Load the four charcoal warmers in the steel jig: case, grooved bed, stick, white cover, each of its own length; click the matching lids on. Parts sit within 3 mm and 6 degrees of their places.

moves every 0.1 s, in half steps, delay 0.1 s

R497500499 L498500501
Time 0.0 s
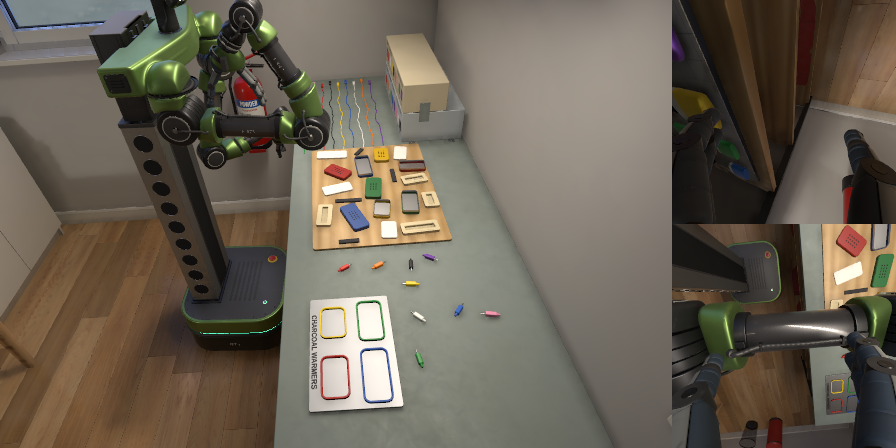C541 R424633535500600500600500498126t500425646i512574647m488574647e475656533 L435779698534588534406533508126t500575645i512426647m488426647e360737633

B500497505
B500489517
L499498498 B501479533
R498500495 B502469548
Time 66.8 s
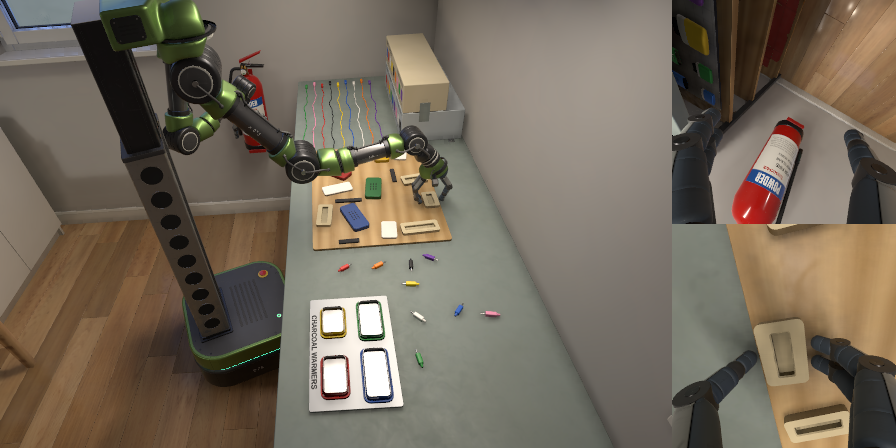C541 R567731539500600500400500500056t500463646i512536646m488536646e465679523 L394736682518588545411533470126t500575645i512426647m488426647e351694592

Rt500501500i500499500m500499500
Rt500510498i500493499m500493499
R498500501t500522493i500483496m500483496
Rt500531488i500476493m500475493
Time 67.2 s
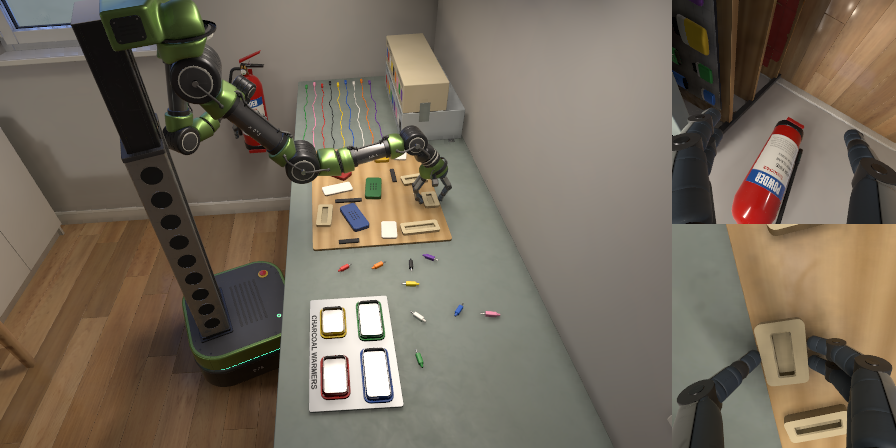C541 R567731538500600500400500500047t500468645i512532646m488532646e465679523 L394736682518588545411533470126t500575645i512426647m488426647e351694592

Rt500524492i500480495m500478495
R498498501t500520494i500482496m500481496
R498494501t500517496i500484497m500483497
R498488501t500515496i500485497m500485497
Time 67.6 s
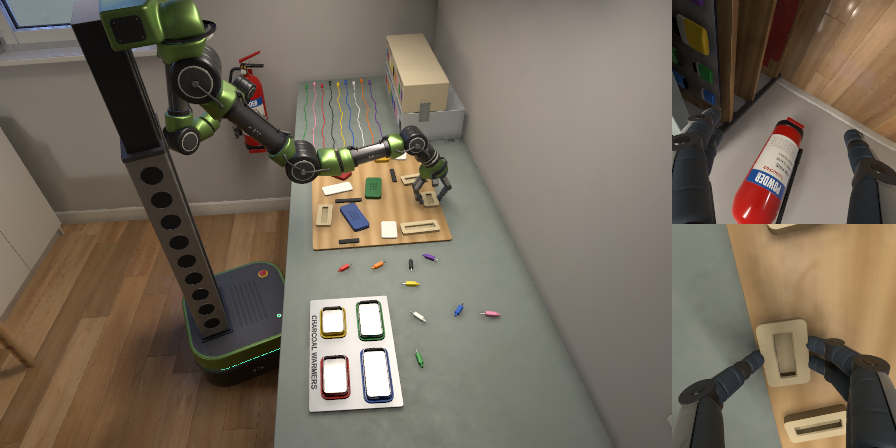C541 R567731539500600500400500500043t500471644i512531646m488532646e465679523 L394736682518588545411533470126t500575645i512426647m488426647e351694592

R497480499t500514497i500487497
R497468497504506501500t500512498i500489498m500488498
R495456493513518502500t500511498i500490498
R494444489527538505500t500511498i500491498m500489498
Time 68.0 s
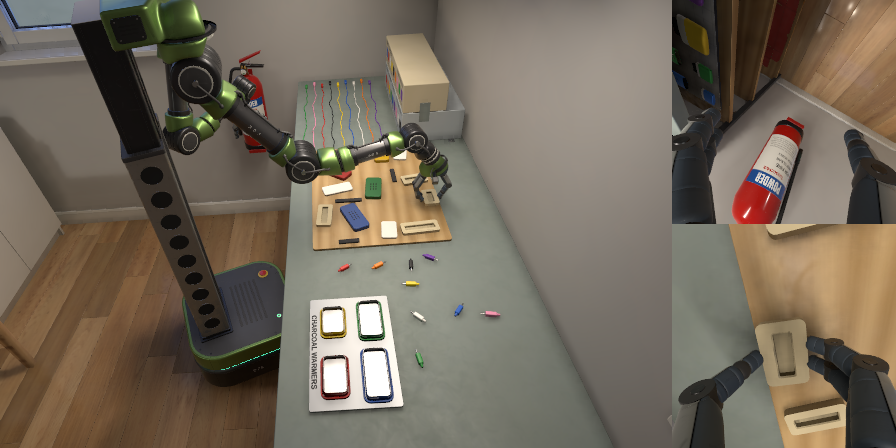C541 R567727538500600502400500503044t500470645i512530646m488531647e465679523 L394736682518588545411533470126t500575645i512426647m488426647e351694592

R491434482543558508500t500510498i500492499m500490498
R487430475557580511500t500509498i500493499m500491498
R484430463568598518500
R484440455574610522500t500508498m500492498
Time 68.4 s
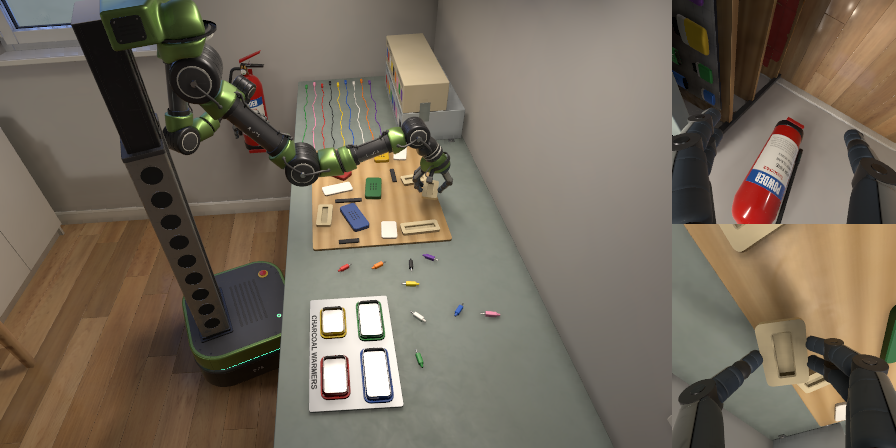C541 R566718536500597525406492533044t500469645i512530647m488531647e465679520 L394736682518588545411533470126t500575645i512426647m488426647e351694592

R485456446573616527500
R486472437570620530500i500494499
R489484428567622533500t500510498i500493498m500491498
R492492414563624533500t500511498i500492498
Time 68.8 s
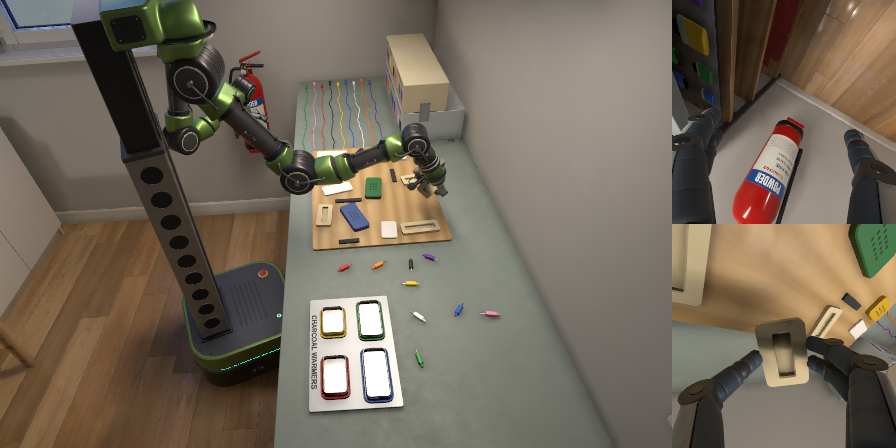C541 R564710527518578560453453575044t500469645i512530646m488531646e462681511 L394736682518588545411533470126t500575645i512426647m488426647e351694592

R494500400561626533500m500490498
R493502386557628533500
R490502374552632532500
R488502360549632529500
